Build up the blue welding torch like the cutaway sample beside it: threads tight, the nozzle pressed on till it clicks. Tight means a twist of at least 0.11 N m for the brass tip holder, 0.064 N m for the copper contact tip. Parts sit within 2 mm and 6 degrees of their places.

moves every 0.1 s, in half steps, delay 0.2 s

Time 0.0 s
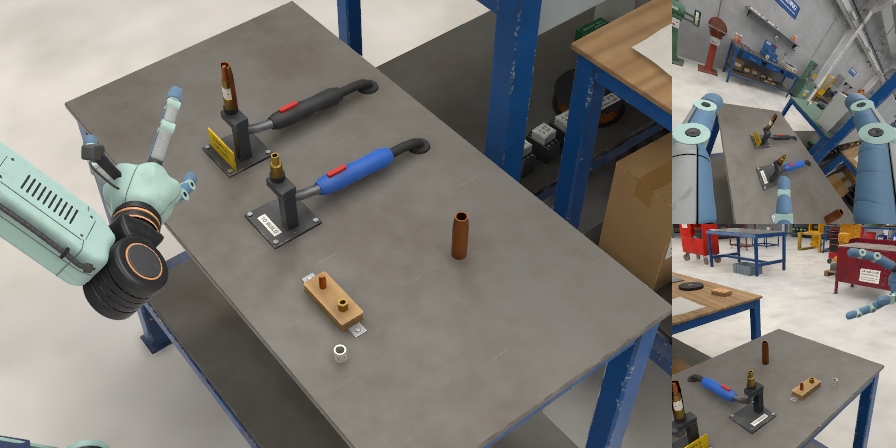C548 R428723486498507600600502502142t500418647i571541647m429541647e361667443

hold
B504501500
B516504500
B531508500
B544512500
B551514500
B554515500
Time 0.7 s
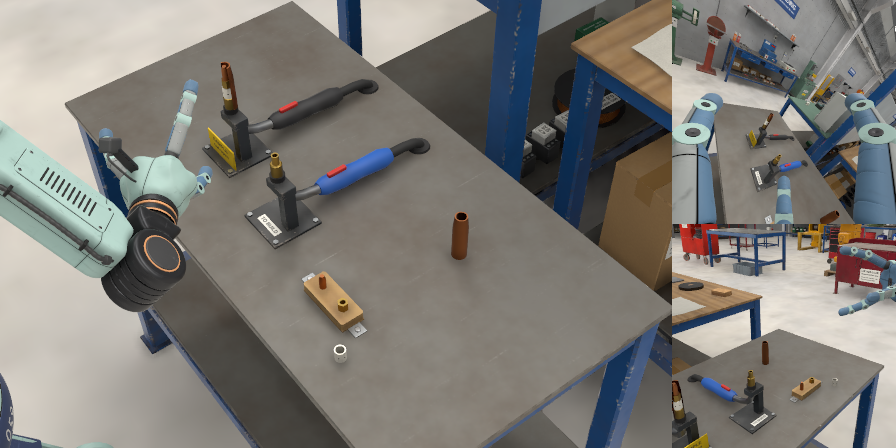C548 R436723489498507600600502502142t500418647i571541647m429541647e367667446

B551514500
B543512499
B530508499
B515504500
hold
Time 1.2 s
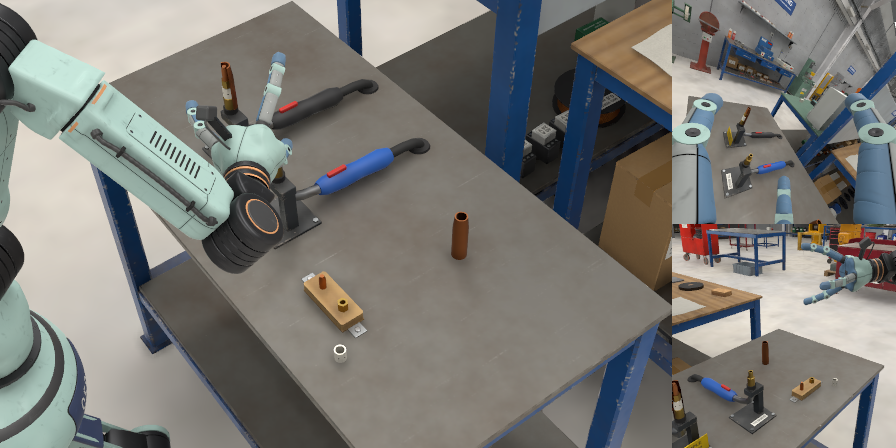C548 R462724502498507600600503502142t500418647i571541647m429541647e393667458

hold
hold
hold
hold
hold
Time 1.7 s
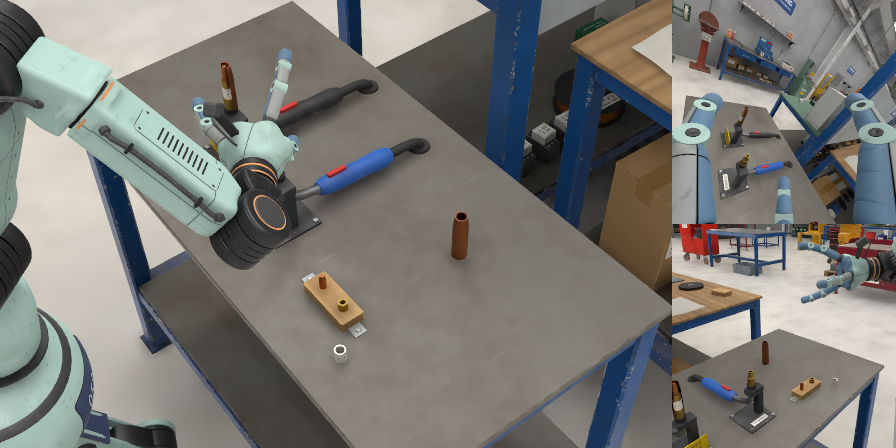C548 R462723503498507600600502502142t500418647i571541647m429541647e396667460

hold
hold
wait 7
Rt500501500i499500500m501500500
R502506496494502501500t500512500i490494500m510494500
R505514492490502503500
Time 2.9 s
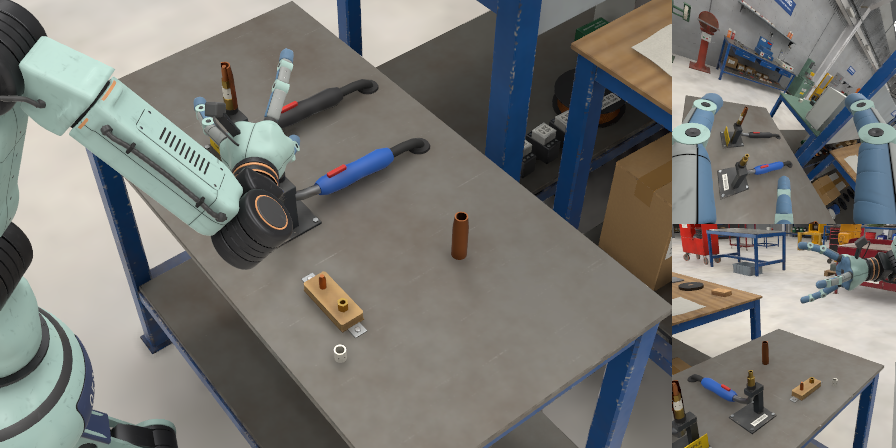C548 R463723503498507600600502502142t500418647i571541647m429541647e396667460

R507522489484502505500t500510499i491495499m509495499
R509528487480504504500t500507499i491495499m509495499
R511532485476506504500t500506500i490495500m510495500
R512538483471504506500t500506500i490494500m510494500
R512538483471504508500t500506500i489494500m511494500
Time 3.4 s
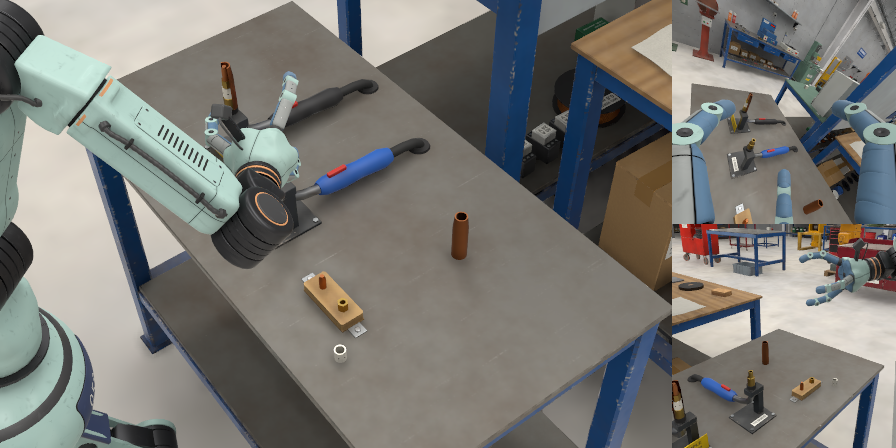C548 R464729500500521598600506498115t500433646i556533646m444533646e396666460

R512540483471506506500t500507500i490494500m510494500
R512540483472506504500t500508500i490494500m510494500
R512540483471504506500t500508500i490494500m510494500
R514540481471504506500t500509500i490494500m510494500
R514542481470504503500t500509500i490494500m510494500
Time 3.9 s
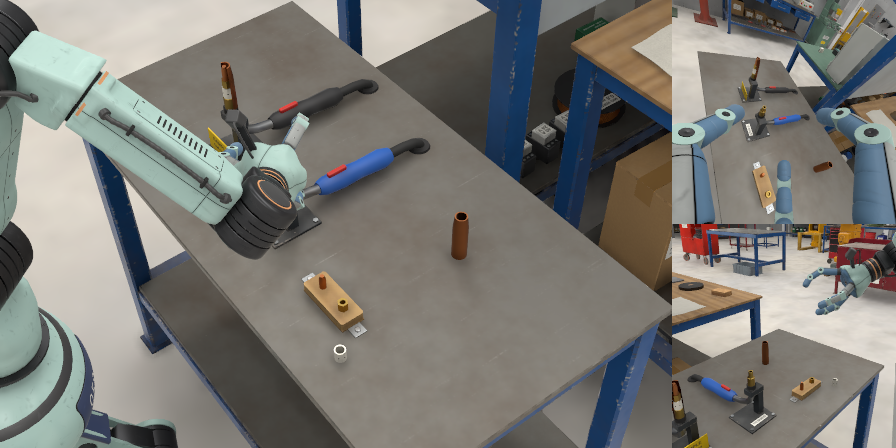C548 R468741495503546589599510492085t500444646i541524647m459524647e394666460

R514544481470504503500t500511500i490494500m510494500
R514544481470504503500t500512500i490494500m510494500
R514546481470504501500t500512500i491495500m509495500
R514546479472504502500t500512500i495497500m505497500
R514546479472504502500t500512500i496498500m504498500
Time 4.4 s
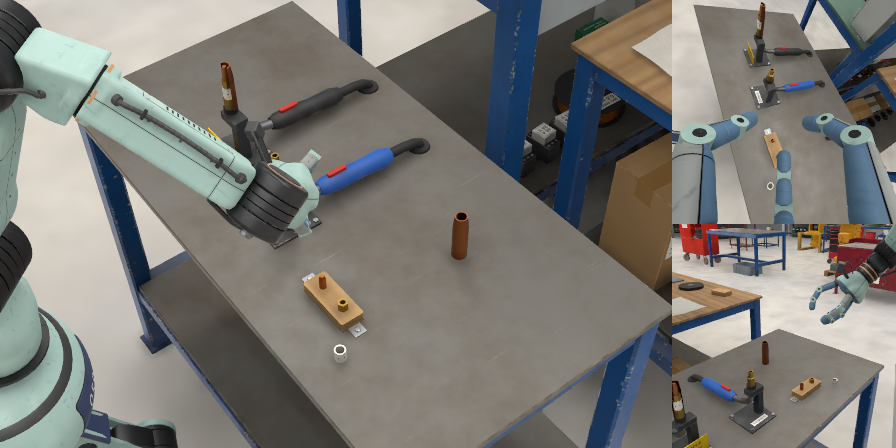C548 R471754489503569572598511486052t500460647i527515647m473515647e396666461

R516550479470504499500t500503499i494497498m506497498
R516552479470502499500t500514495i479488490m521488490
R516552479470502497500t500505499i494496498m506496498
R516556477470502497500t500515495i485491492m515491492
R516558475470502497500t500497502i507504504m493504504
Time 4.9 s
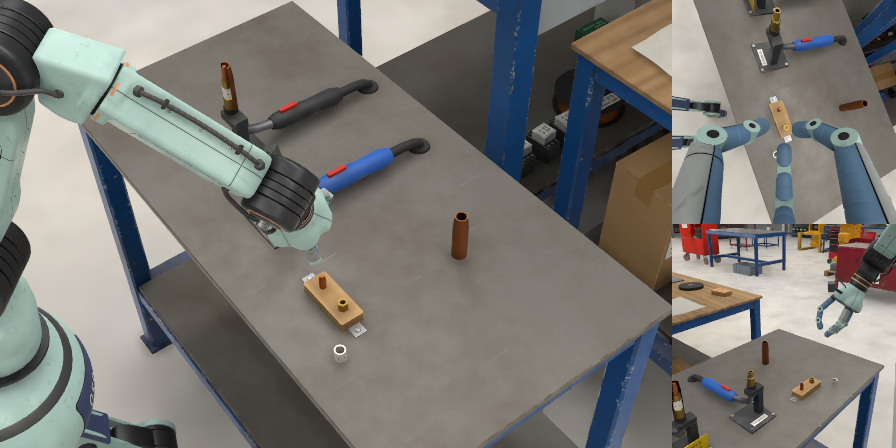C548 R476768483504586551598506481018t500477644i512507642m488507642e399668462

R518560475470500495500t500495503i512507505m489507505
R518560473470500493500i514508506m486508506
R518566473471500491500
R521570472471498491500
R519570471473498492500
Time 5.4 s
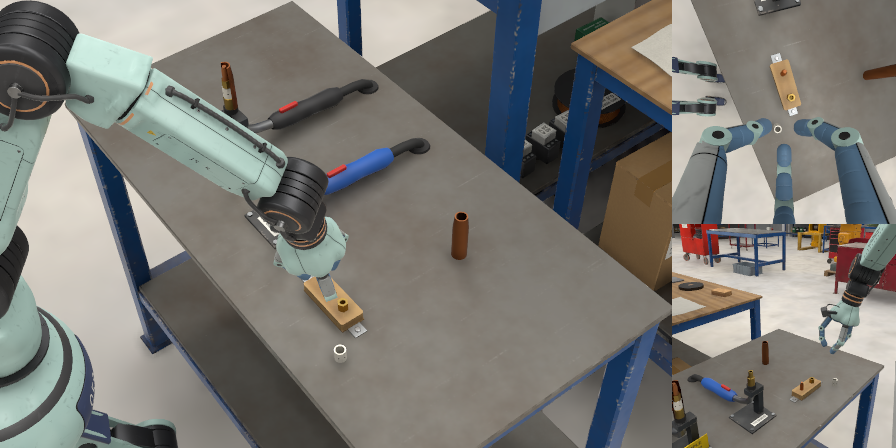C548 R480785475508596526598497480031t500475647i520511646m480511646e405670463

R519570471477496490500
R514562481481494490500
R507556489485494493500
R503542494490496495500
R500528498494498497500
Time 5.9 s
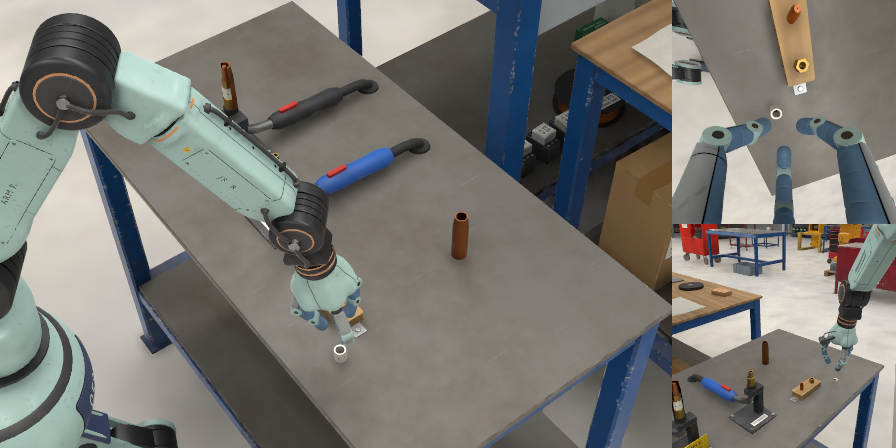C548 R485804468516599505598485486034t500475647i522512647m478512647e416676465

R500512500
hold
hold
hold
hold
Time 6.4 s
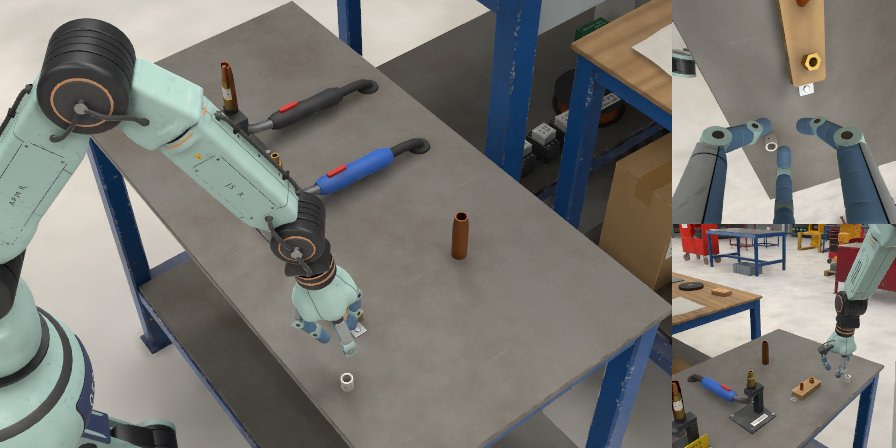C548 R485809467517598502598483488034t500475647i522512647m478512647e419679466

R500500498
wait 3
R501502484500504498500
R503502466500508498500
R506502454500512496500
R506504452500514496500
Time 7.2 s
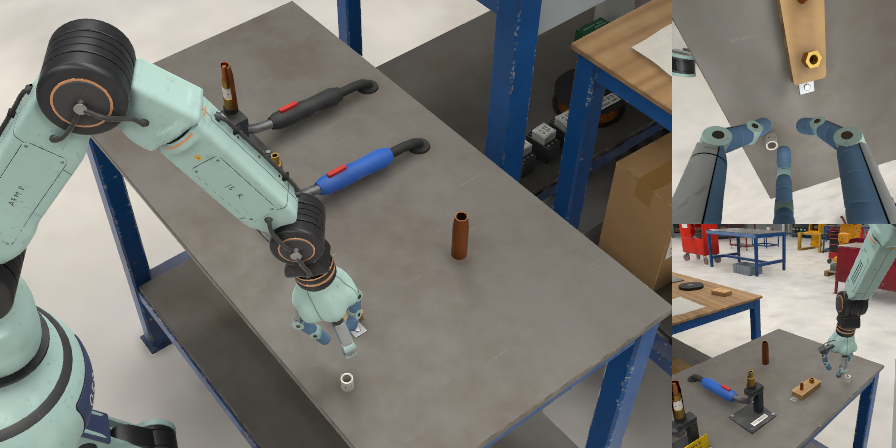C548 R486809467517598501598483488034t500475647i522512647m478512647e419679465

R503504460500512498500
R504502472498508498500
R503500486498504498500
hold
hold
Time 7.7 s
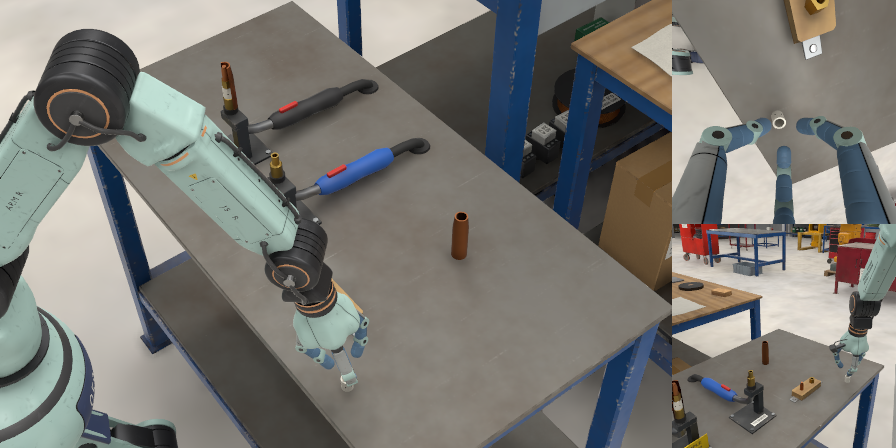C548 R487810455520598500595480477034t500475647i522512647m478512647e420680461

hold
hold
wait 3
R500514502
R498528502
R500530500
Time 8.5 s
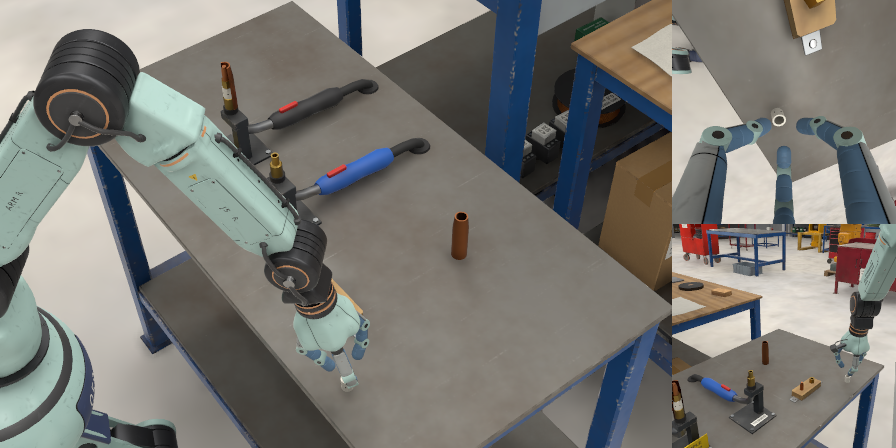C548 R487810455521598499595479476034t500475647i522512647m478512647e420679461

R500530498t500506500i496498500m504498500
R500526500
R500520500t500506500i496498500m504498500
R500512500t500506500i496497500m504497500
R500506500t500505500i496497500m504497500
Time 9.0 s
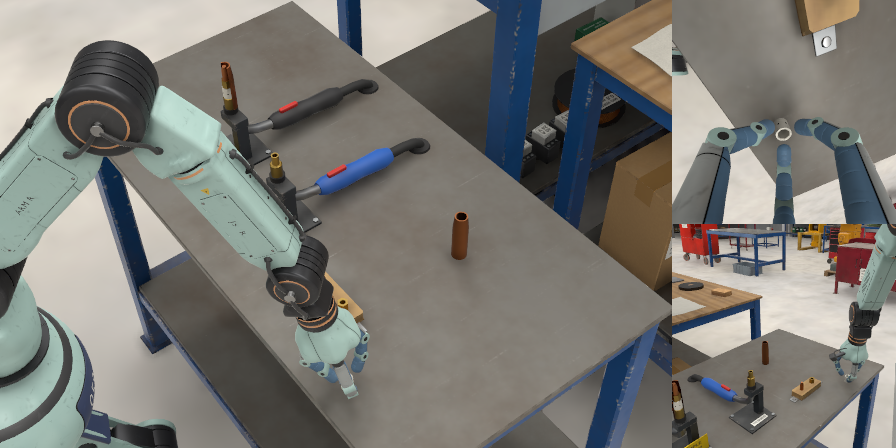C548 R487818455521598499595480476026t500480647i519511647m481511647e425683461

Rt500506500i496497500m504497500
Rt500506500i495498500m505498500
Rt500502499i498499499m502499499
Rt500505497i493496496m507496496
Rt500508495i488493493m512493493
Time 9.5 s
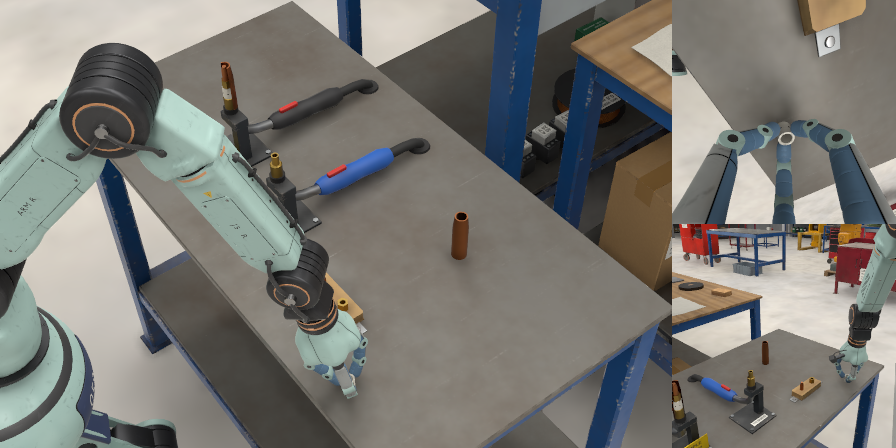C548 R487819455521598499595480476017t500486647i515509647m485509647e426684461

Rt500509495i487492493m513493493
R500496500i488493493
R498480502500494500500
R495462510500486500500
R489454533500480502500i488494494
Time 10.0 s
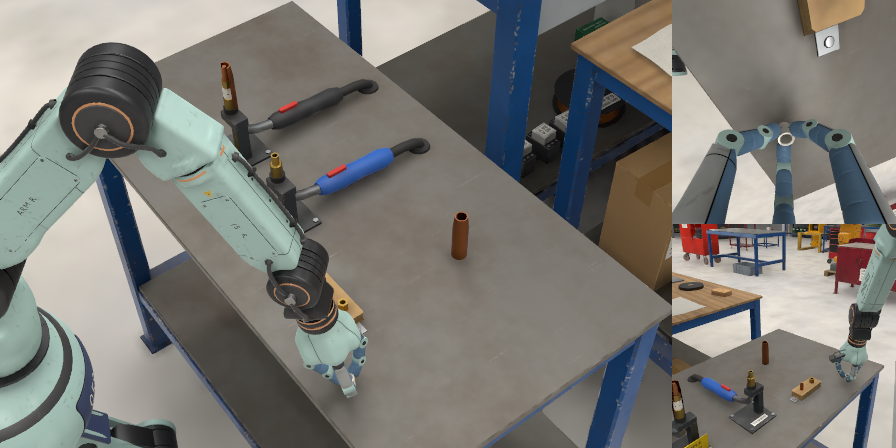C548 R487819455521598499595480476014t500487646i514508646m486508646e426684461

R483454559500476502500
R477456576500472502500
R472458586500470502500
R472458590500468500500
R472458590500468502500
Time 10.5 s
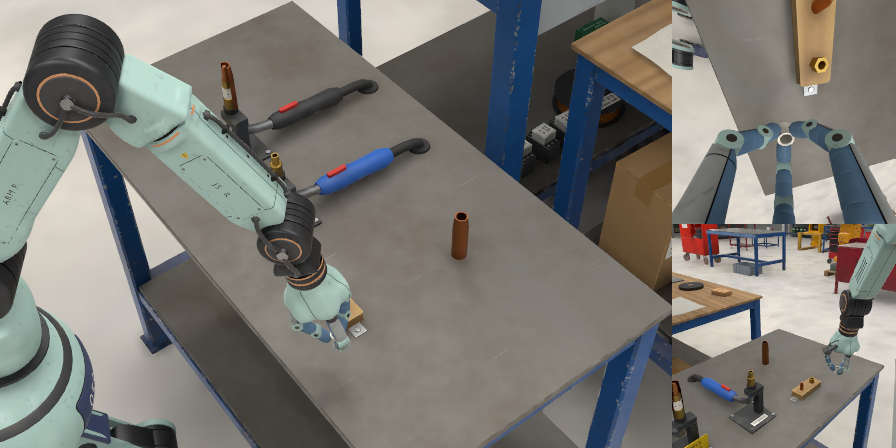C548 R483807467520598503598480496014t500487646i514508646m486508646e416677465

R472458590500468502500
R472458590500470502500
R472458590500470502500
R472456590502468502500
R472456590502468502500
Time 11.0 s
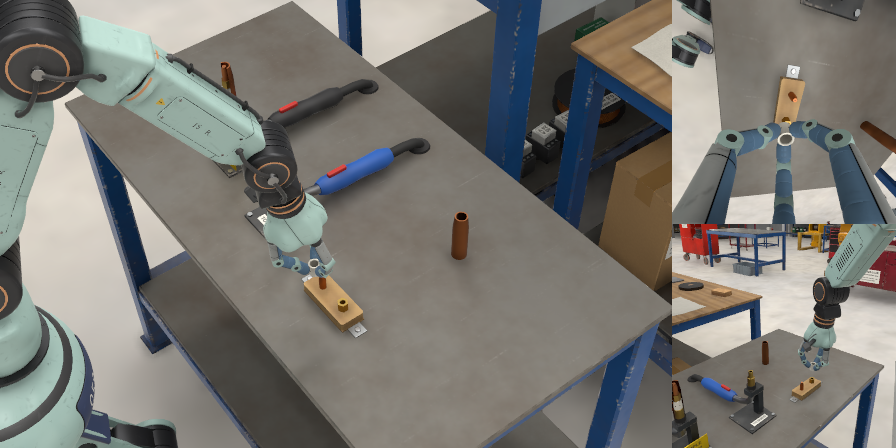C548 R475794494517598507594482528014t500487646i514508646m486508646e405671471

R472458590500470502500
R474458590500470502500
R472458588500468502500
R472456590502468502500
R474458588502470502500
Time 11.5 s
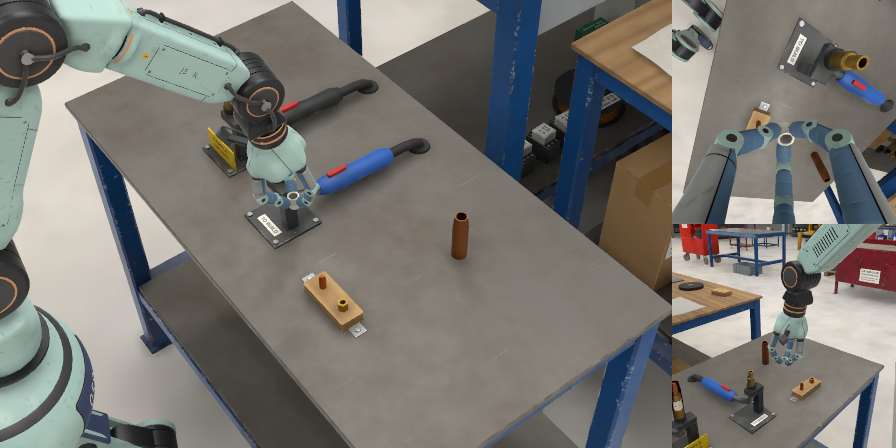C548 R468783517513599511584483552014t500487646i514508646m486508646e399669475

R475464582500470502500
R480476569500474502500
R488496543502480502500
R494514520502486500500
R497514506
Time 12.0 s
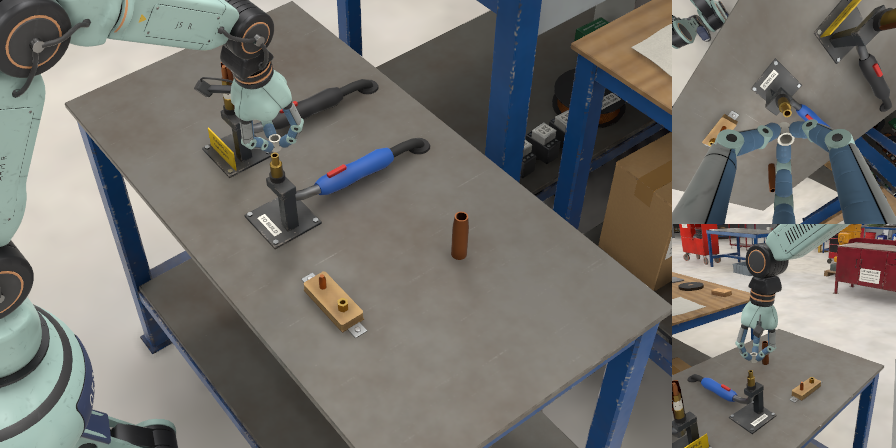C548 R460773541508599514564484575014t500487646i514508646m486508646e398669480

hold
hold
hold
hold
R500508500496500500500
R500516502492500499500
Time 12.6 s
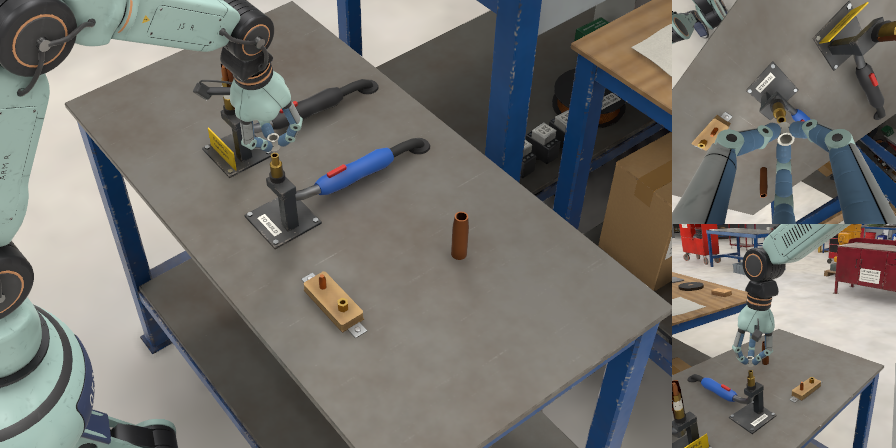C548 R460775542507599515561484577014t500487646i514508646m486508646e399670482

R500520502
R500518500
R498516500
R498516500
R500516500
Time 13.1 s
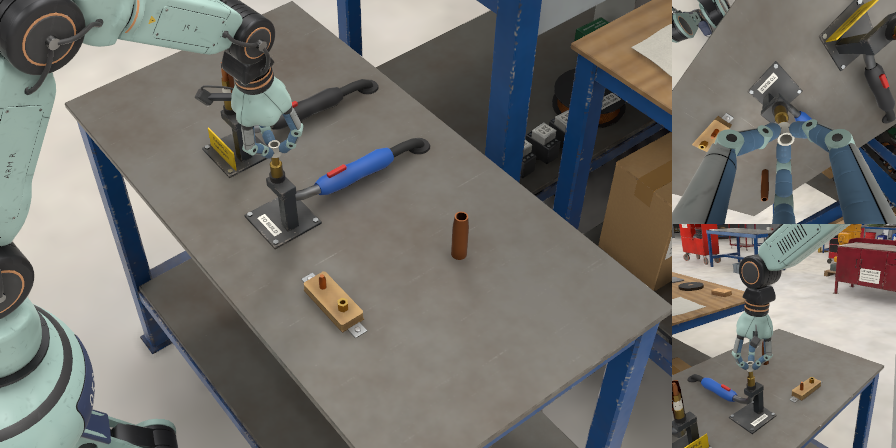C548 R460779542508599511561486578014t500487646i514508646m486508646e401671484

R502516500
R500516500
R500514500
R500508500
Ri488495494m513493493
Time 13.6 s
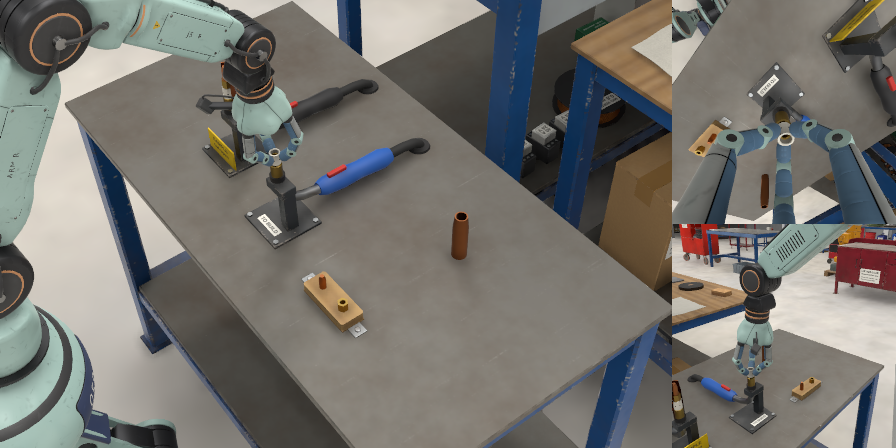C548 R460784542508599511561487578014t500487646i514508646m486508646e402672485

hold
hold
R500500500500498500500t500504498i494497497m507497497
R502500500498496500500t500499500i500499500m501500500
R502500500498496500500t500498500i502501500m498501500
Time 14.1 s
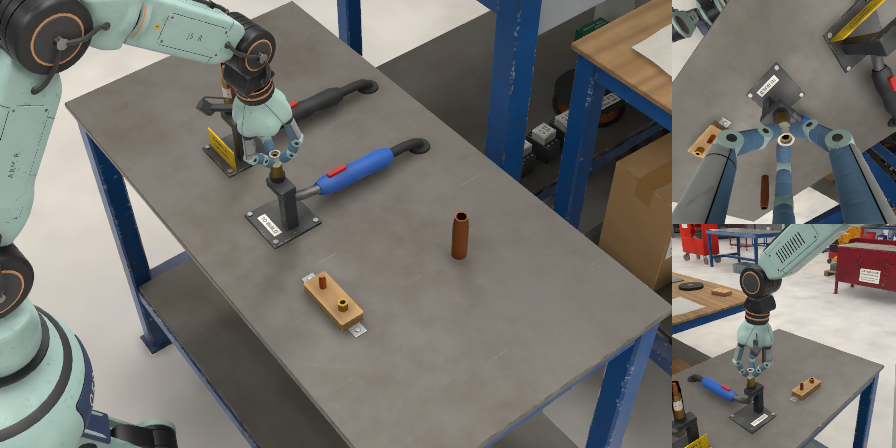C548 R460784542508599511561486578014t500487646i514508646m486508646e402673485

R500500500500490500500t500496500i503502500m496502500
R500500500498464496500t500492500i506504500m494504500
R500498500495442494500t500492500i506504500m494504500
R500480502494450495500i503502500m497502500
R502464498496470498500
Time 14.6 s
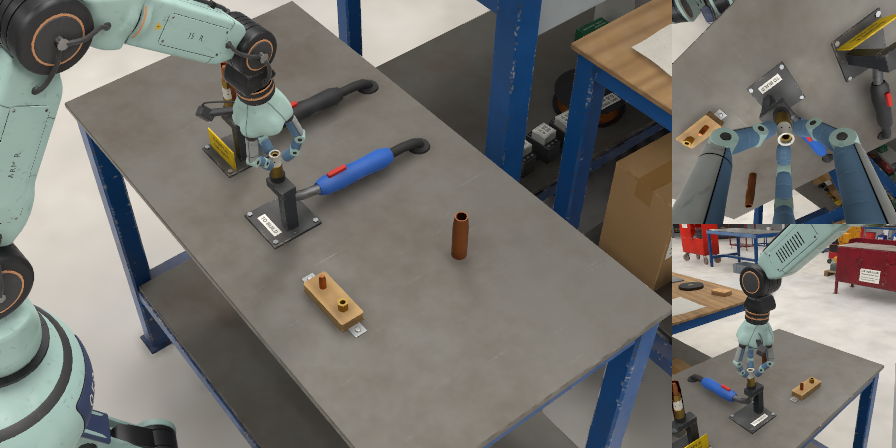C548 R460784542507599511544487589026t500480646i519511646m481511647e403673485

R508464483498478500500
R517480463496474502500
R529506444496470502500
R538528429496468500500
R541540421494468499500
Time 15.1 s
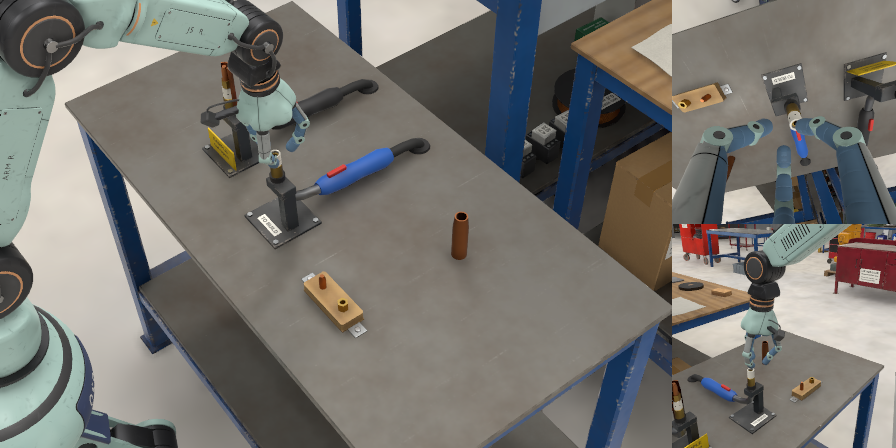C548 R461778538505599510516490598032t500477646i521512646m479512647e401671483

R539542419494468499500
R541542419494468499500
R541540421494468499500
R541540421494468499500
R541540421494468499500
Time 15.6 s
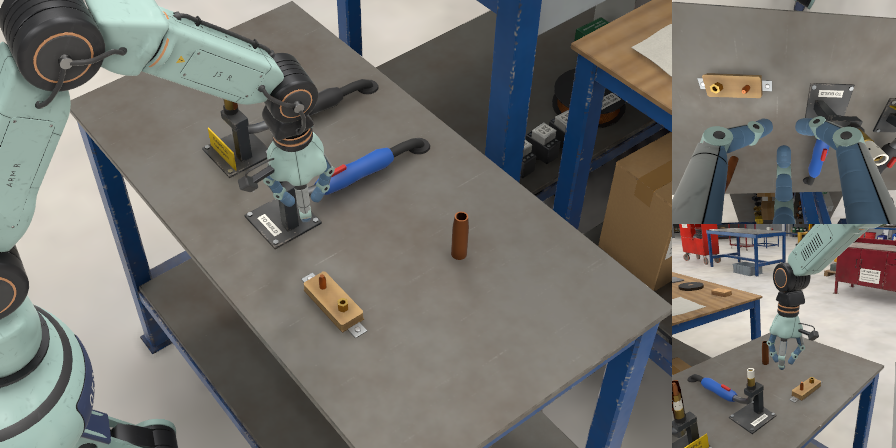C548 R473789515502600507483494598032t500476646i521512646m479512647e408674479

R539540419494468499500
R539540423494468499500
R534544437494470499500
R522546456494474499500
R512540475496482500500
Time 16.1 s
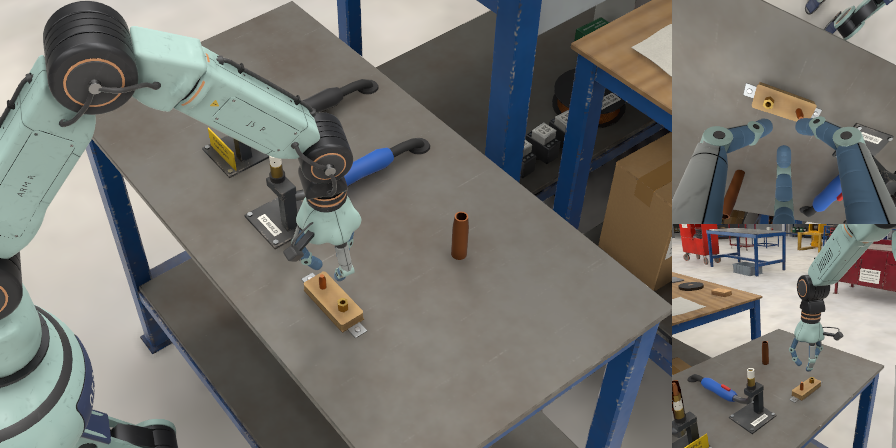C548 R484800493500600503454498589032t500476646i521512646m479512647e418679475

R505530490496488498500
R500516498
R500506502
R500502502500500500500
hold
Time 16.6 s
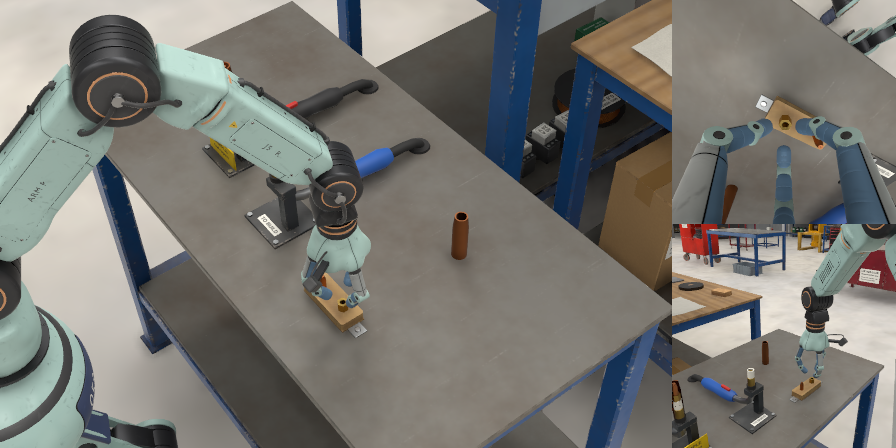C548 R486808488500600500443500582032t500476646i521512646m479512647e425684475

hold
R498510502500498500500
R498520504
R500524504
R500522502t500504500i496498500m504498500
R500518500
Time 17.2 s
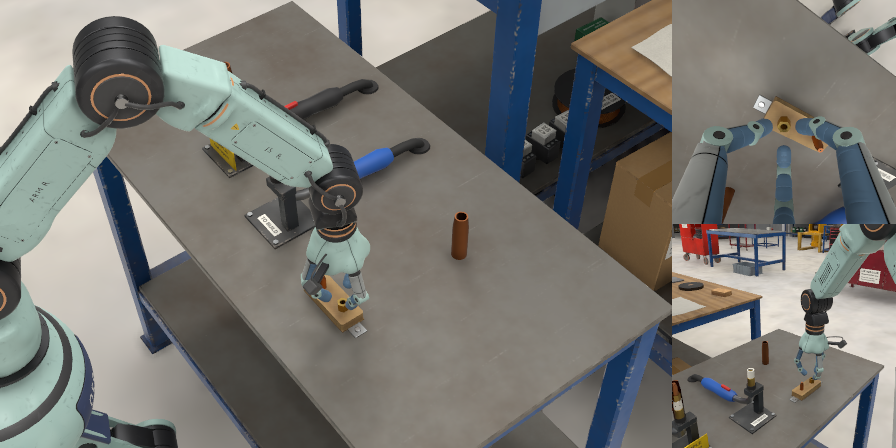C548 R486810489500600500442500582032t500476646i521512646m479512647e426685475

R500516498t500504500m504498500
R500510500t500504500i496498500m504498500
R500504500t500504500i496498500m504498500
Rt500504500i496498500m504497500
Rt500504500i496498500m504497500
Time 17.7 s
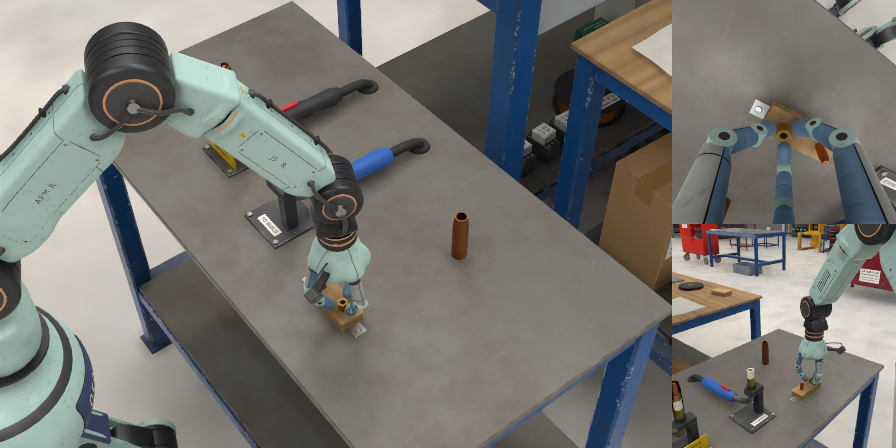C548 R486815489500600500442500582022t500481646i517510646m483510647e428688476

Rt500504500i496498500m504497500
Rt500499500i500499500m505498500
Rt500502499i497498498m504498498
Rt500508496i490494494m509495494
R500498500500498500500t500511495i487493493m511494493
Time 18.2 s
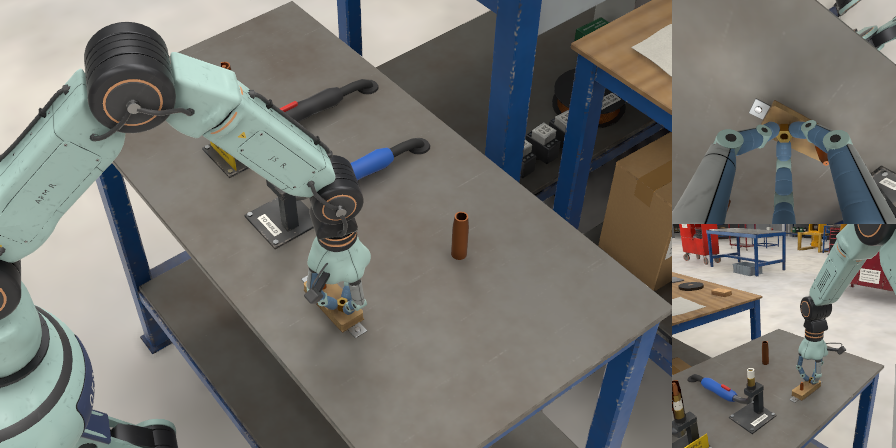C548 R486815489500600500442500582014t500485647i513508647m488507647e428688476

R500480500500492500500i488494494m510494494
R498460502500486500500t500509496
R493448513500478500500
R485444529500474500500i489493494
R476444550500470500500
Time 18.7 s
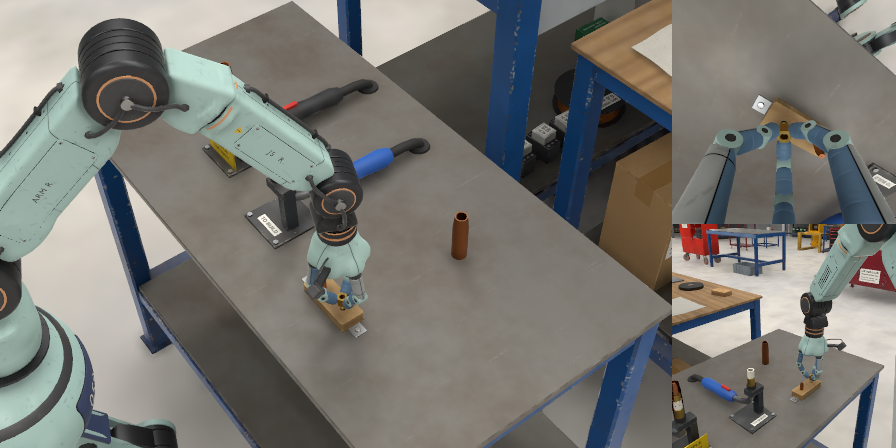C548 R486811489500600500438500578011t500486646i512507646m489506646e426685475

R466446569500464500500
R461446579500464502500
R461446579500464502500m511494494
R461446579500464500500t500510495i487492493m512493493
R461448577500464500500t500512494i485491491m514492491
